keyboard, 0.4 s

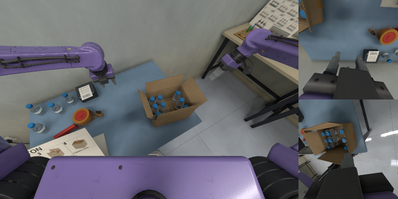R 335 464 403, -46 88 -13, 85 48 24, 0. L -211 469 368, -5 98 20, -96 1 -28, 49. Base. Head 0 60. Camera 757, 0 87 50, 100 0 0

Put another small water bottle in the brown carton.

L> a109 f8 w12
